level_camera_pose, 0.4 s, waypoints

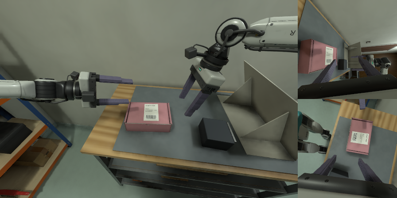R 149 311 315, -23 97 0, 0 0 100, 90. L -89 281 354, 91 28 30, 26 -96 9, 90. Base. Head 0 42. Camera 521, 0 67 74, 100 0 0
R537578329477597500500500600090 L478570339591528530526404509090 B500500500 E500500

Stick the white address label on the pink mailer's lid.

done
